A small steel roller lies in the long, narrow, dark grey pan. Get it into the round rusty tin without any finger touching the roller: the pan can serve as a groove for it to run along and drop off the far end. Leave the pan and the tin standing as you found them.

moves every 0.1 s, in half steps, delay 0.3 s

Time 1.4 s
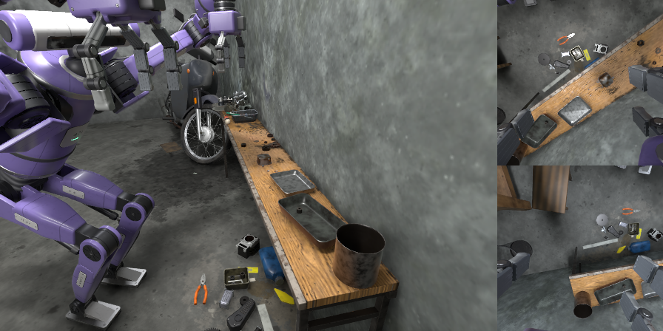C524 R459514355500600500521500598128e389491329 L483518483500600500521500598128e449488553

hold
R508506506500502500500
R524514516498506499500e520506505
R540524528498512499500e538512509
R554534536499516497500e547514513
R564540543497518496500
R568544548495520496500
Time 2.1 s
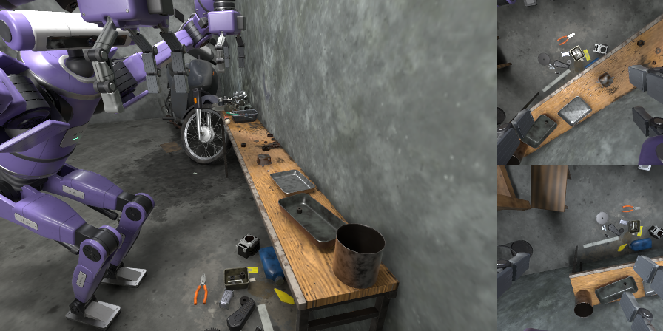C524 R463516357501600499524500597128e391492330 L483518483500600500521500598128e449488553

R572546549496520494500
R572546549498520495500
R570548548498520495500
R572550549496520494500e555502539
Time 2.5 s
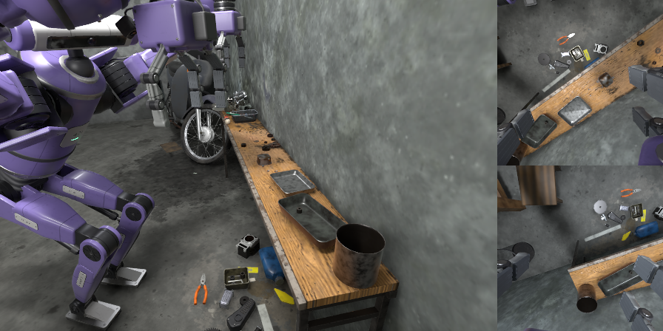C524 R477526367503600497538502593128e403493334 L483518483500600500521500598128e449488553

R570550548496520494500
R570548548498520495500 L500500500
R569552546498522495500
R569554546496522494500
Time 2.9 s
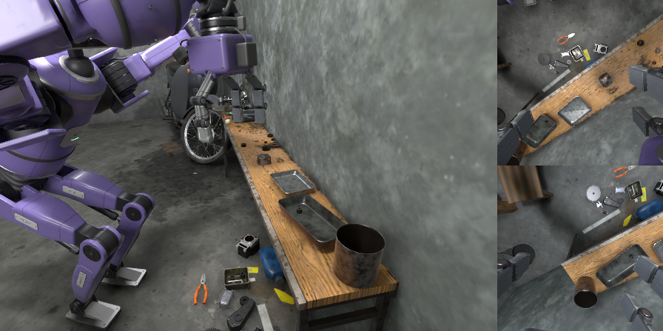C524 R493536377505600494552503585128e416495342 L483518483500600500521500598128e449488553

R567556545496520494500
R567558545496520494500
R564562543496520494500e549520561
R562564542496520494500
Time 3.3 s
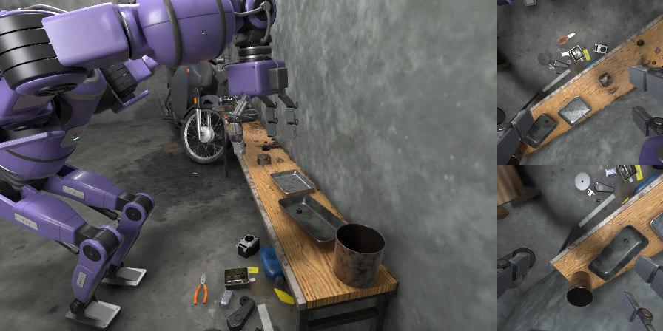C524 R508548387506599491566503575128e429498353 L483518483500600500521500598128e449488553

R559566539496520494500
R555572537496520494500
R549578532496520494500
R542582528496520494500
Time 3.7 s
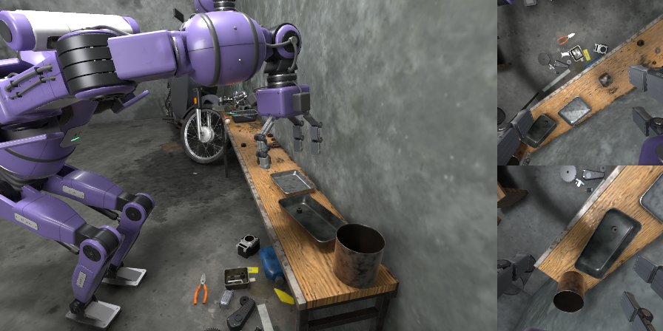C524 R522562397507599487577503564128e441504367 L483518483500600500521500598128e449488553

R533580520496520494500
R524576514498516495500e514538535
R514562507498512495500
R505544503498510495500
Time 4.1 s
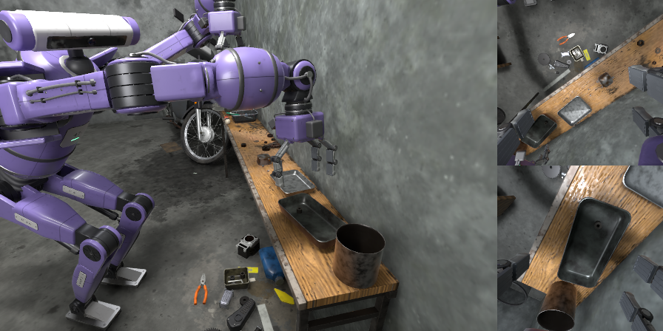C524 R533580404507598483586502551128e449514381 L483518483500600500521500598128e449488553

R502526501499506497500
hold
hold
hold
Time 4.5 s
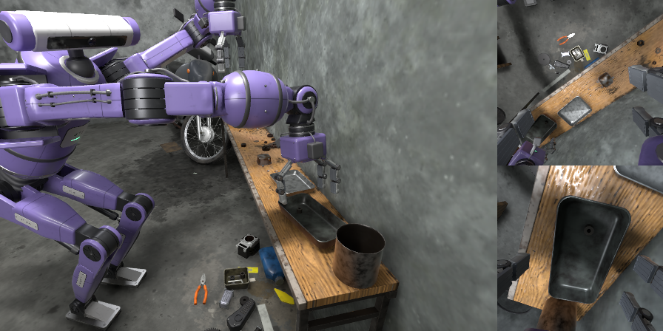C524 R535592405508598481591500542128e452522387 L483518483500600500521500598128e449488553

R501502498
R504520497
R505540498
R504548497
R503542499501500498460
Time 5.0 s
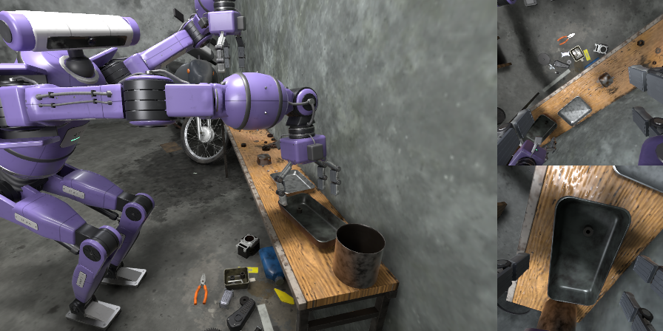C524 R535592405509598481591500542128e452522387 L483518483500600500521500598128e449488553

R500530500501500498460
R500516500500500500460
hold
R500502500
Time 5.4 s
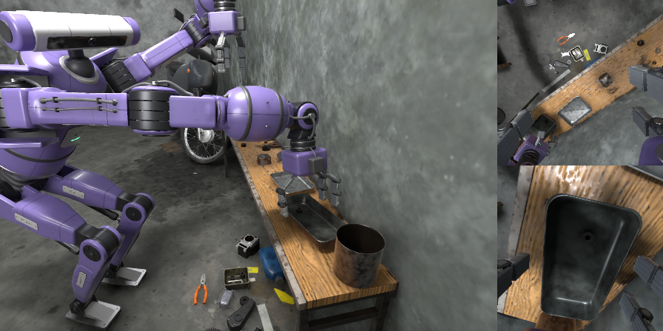C524 R536602405509598481591500542128e452528388 L483518483500600500521500598128e449489553

R500500500500500500460
R500500500500500500460
R500500500500500500490
R500500500500500500490
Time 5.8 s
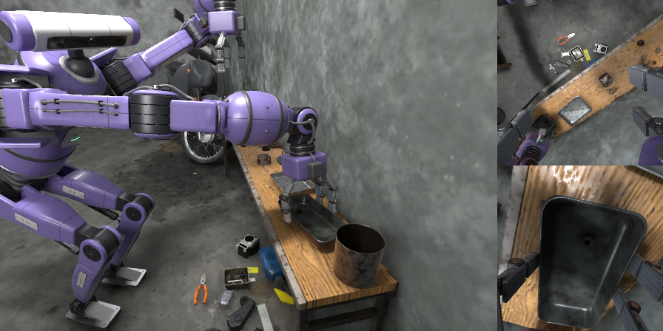C524 R536604405509598481591500542101e453529388 L483518483500600500521500598128e449488553

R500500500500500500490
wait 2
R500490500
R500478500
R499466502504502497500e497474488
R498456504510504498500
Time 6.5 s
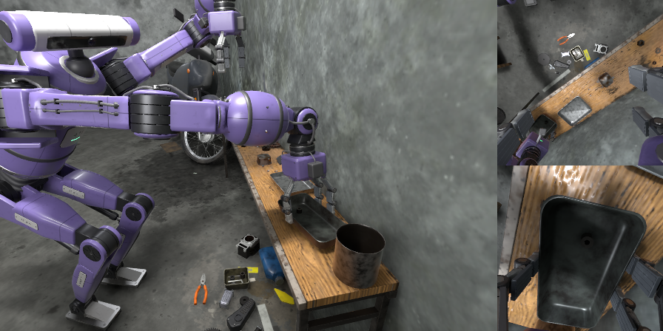C524 R536604405509598481591500542101e453529388 L483518483500600500521500598128e449489553

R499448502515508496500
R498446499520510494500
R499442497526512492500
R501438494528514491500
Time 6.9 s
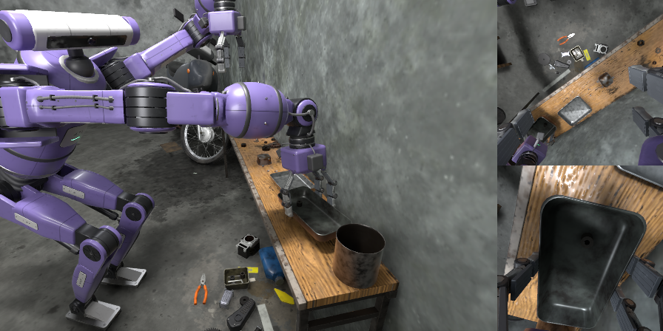C524 R536595405510598486592496540102e451523384 L483518483500600500521500598128e449488553

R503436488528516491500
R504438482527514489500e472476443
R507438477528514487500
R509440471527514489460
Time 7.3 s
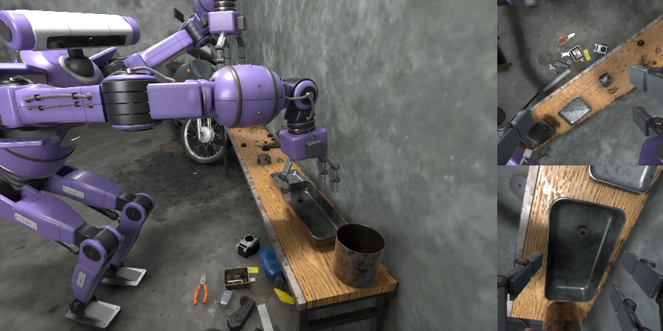C524 R536582404516599503594483529102e446519372 L483518483500600500521500598128e449488553

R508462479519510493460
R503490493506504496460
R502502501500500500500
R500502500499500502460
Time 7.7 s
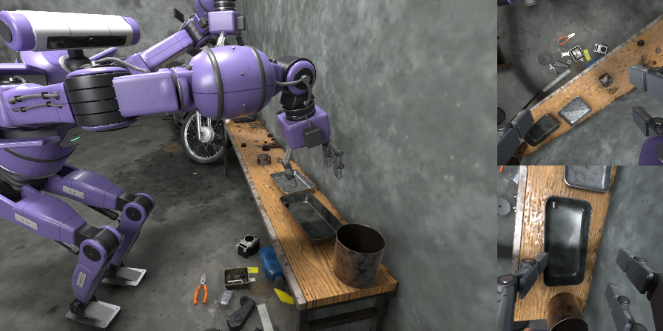C524 R537570400526595519595471515091e441516363 L483518483500600500521500598128e449488553

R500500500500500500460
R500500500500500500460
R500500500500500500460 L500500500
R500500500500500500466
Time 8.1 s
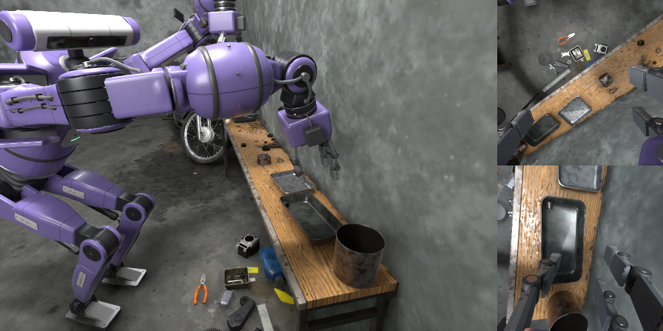C524 R538569399527594521595470513050e440516362 L483518483500600500521500598128e449488553

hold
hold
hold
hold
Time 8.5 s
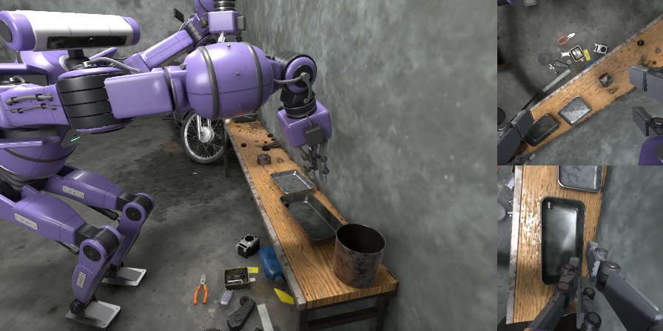C524 R538568399527594521594470513000e440516361 L483518483500600500521500598128e449488553

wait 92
R498512508494498504540
R497524516486496507540
R498538523478494509540
R496548527473494511540
R496556527469494514540
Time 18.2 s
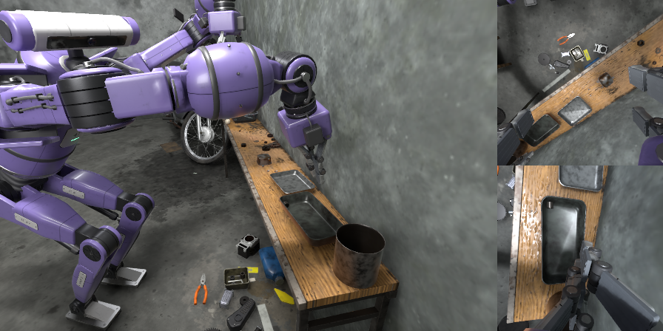C524 R537570400525595519595472515000e442516364 L483518483500600500521500598128e449488553

R495558524469492514540
R496558518470492512540
R498552510473494511540
R497538505480494510540
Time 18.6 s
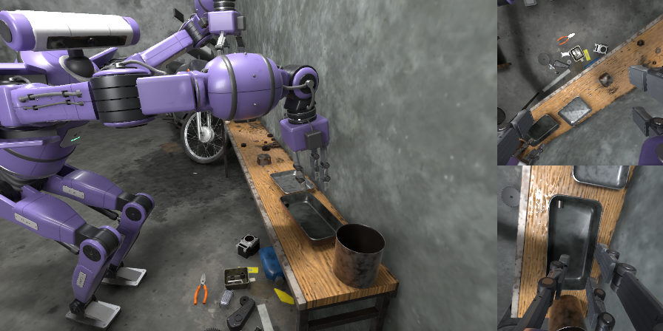C524 R537581405515599499596486524052e449519379 L483518483500600500521500598128e449488553

R498526504486496507533
R500514500
hold
hold
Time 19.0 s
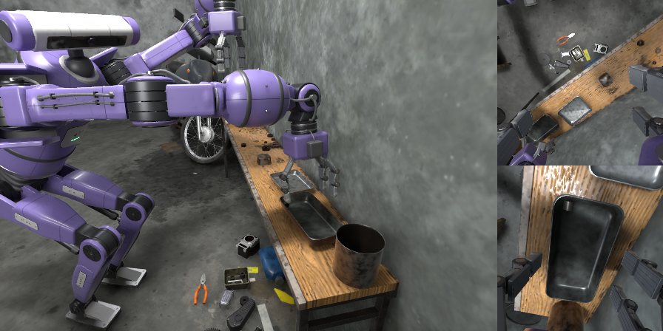C524 R536591407507598484595498530114e453523389 L483518483500600500521500598128e449488553

hold
R500520500
R498540499e503514504
R498548499
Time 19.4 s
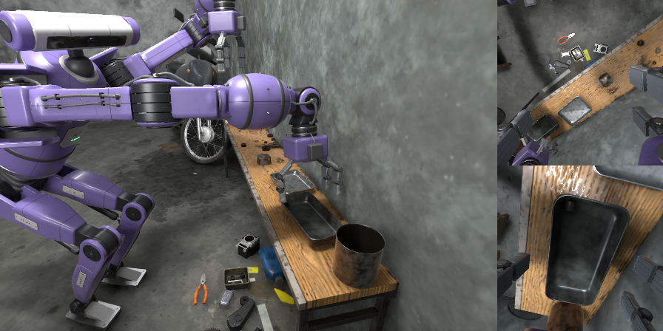C524 R536593407506598480595500530128e453524392 L483518483500600500521500598128e449488553

R501540498498500499460
R500530500498500499460
R500516500500500500460
R500506500
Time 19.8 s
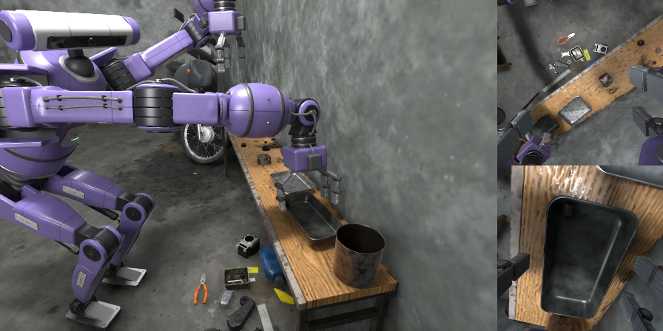C524 R536601407506598480595500530128e453527392 L483518483500600500521500598128e449488553

R500502500500500500460
R500500500500500500460
R500500500500500500490
R500500500500500500490
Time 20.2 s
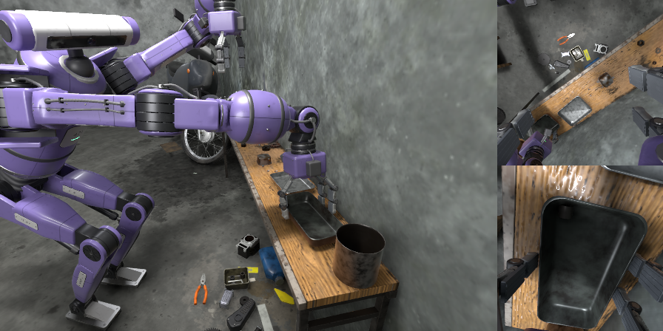C524 R536604407506598480595500530103e453530393 L483518483500600500521500598128e449488553

R500500500500500500490
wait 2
R499490502
R501478503
R502464501505502498500
R501456498511504496500
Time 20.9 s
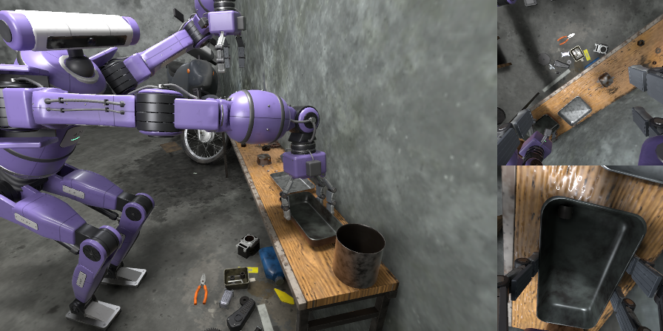C524 R536604407506598480595500530101e453529393 L483518483500600500521500598128e449488553

R501450494514508493500
R501448494519510491500
R502442492525510490500e482468439
R503438488527510489500e477468436
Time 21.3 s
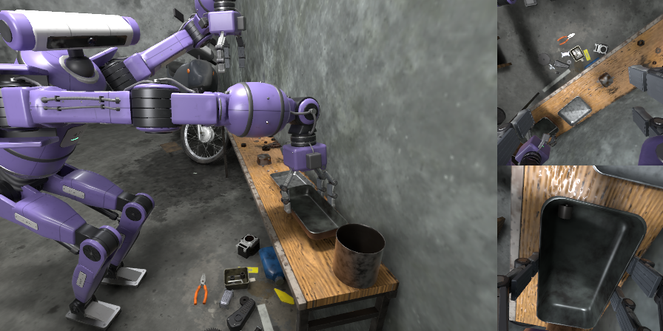C524 R536597407508598484596497529101e453526389 L483518483500600500521500598128e449488553

R505436485526512488500
R504438482526512486500
R507436477526512486500
R509438471526512486500
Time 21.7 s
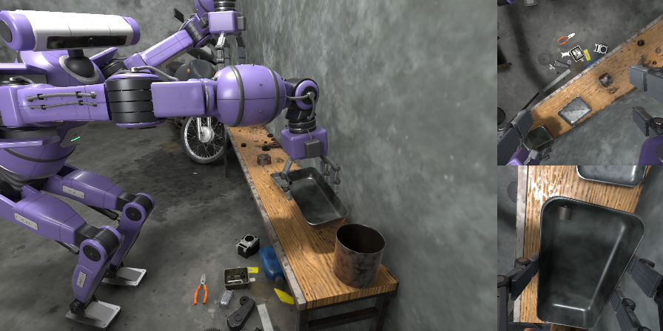C524 R537583405516599502597484518101e447518373 L483518483500600500521500598128e449488553

R511442468526512483500
R512448461526512483500
R513450458526512483500e466496451
R516454457524512482500e466498455
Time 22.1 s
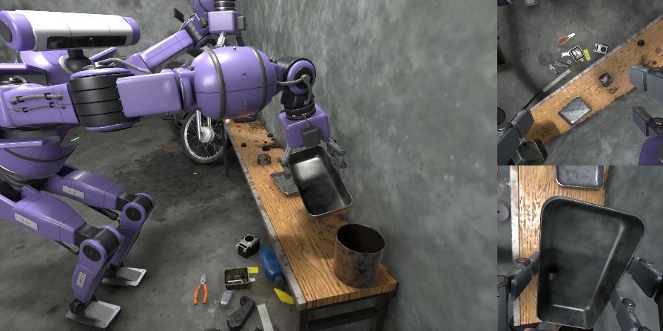C524 R538570400527595517596472506101e442516363 L483518483500600500521500598128e449488553

R517460455522512482500e467504458
R519466454525512481500
R520470457525512481500
R520476458523512480500
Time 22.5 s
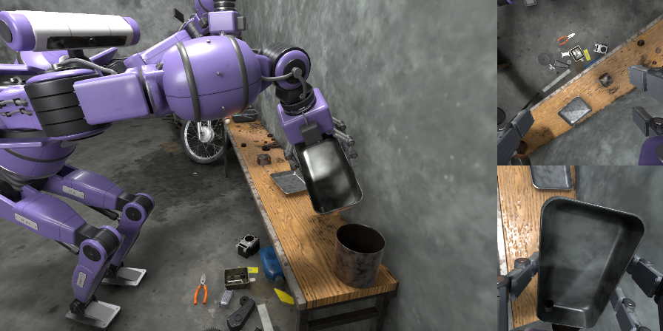C524 R541558390543584532590458489101e432516350 L483518483500600500521500598128e449489553

R521482464521514479500
R522488468521512479500
R518492475517510483500
R514496480510508487500
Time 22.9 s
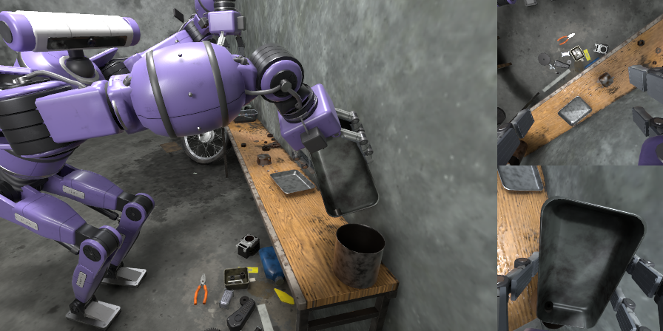C524 R545553382557572540582449475101e427519345 L483518483500600500521500598128e449489553

R509498491506504492500
hold
hold
hold
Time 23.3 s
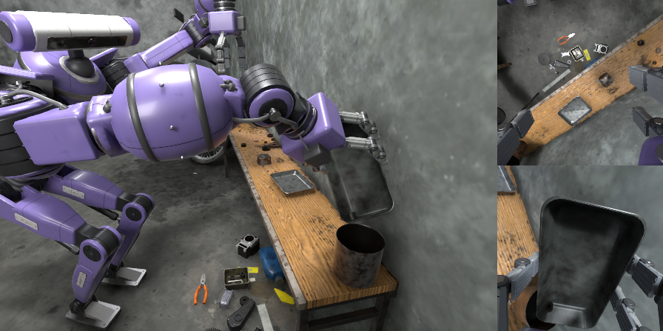C524 R549551375569558543572442461101e423524340 L483518483500600500521500598128e449489553

hold
R500498496507500494500
R501498489516498490500
R499500479522498486500
R498498477526498481500
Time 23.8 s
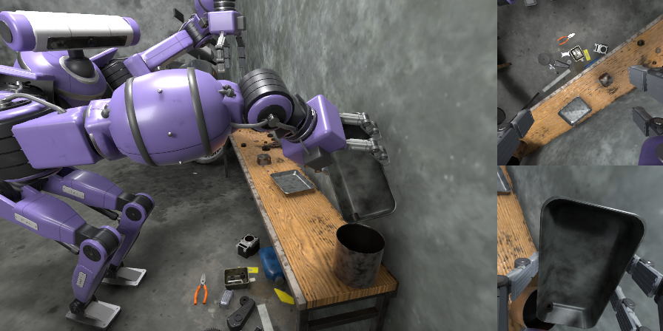C524 R549551375570557544572442461101e423525340 L483518483500600500521500598128e449489553

R495496473527498480500
R493496472527498480500
R492498474526498481500
R492500474526500483500
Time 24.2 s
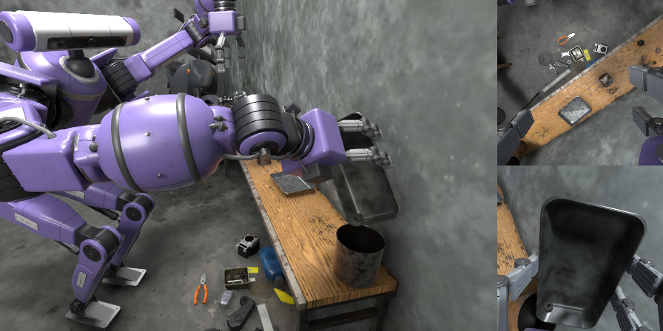C524 R549550372574542552566441453101e419532337 L483518483500600500521500598128e449489553

R492500474525500485500
R491502476523498484500e493564514
R491504478521498483500e499570522
R492506479523498484500e500564524
